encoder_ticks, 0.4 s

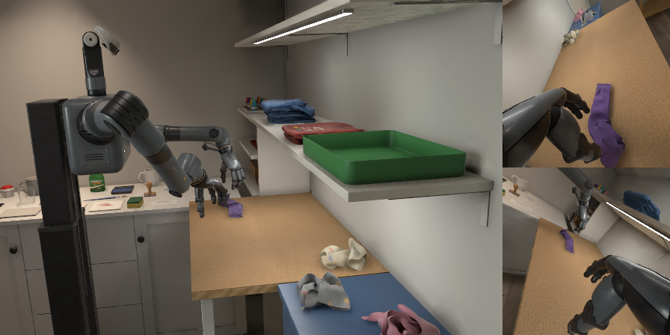R joints 77 90 -121 135 -17 -10 88, 401 -116 990, 9 14 -99, 58 80 17, 80, tips 17 -2 124, 28 95 124, 6 95 125, -17 95 121. L joints 12 66 -19 101 81 -68 -37, 517 372 942, -10 16 -98, -56 81 19, 60, tips 17 -9 123, 27 -85 125, 6 -85 124, -16 -85 121. Torso joints 758. Base. Camera 336 -1633 1463, 14 97 -22, 99 -15 -4
2927,3069,670,3586,1849,1930,3053,80,17,-2,124,28,95,124,6,95,125,-17,95,121,2188,2798,1837,3203,2969,1276,1630,60,17,-9,123,27,-85,125,6,-85,124,-16,-85,121,758,0,0,2048

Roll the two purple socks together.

2928,3069,670,3586,1849,1930,3053,80,17,-2,124,28,94,125,6,95,124,-17,95,121,2060,2785,1971,3180,3119,1349,1455,60,17,-9,123,27,-85,125,6,-85,124,-16,-85,121,758,0,0,2048
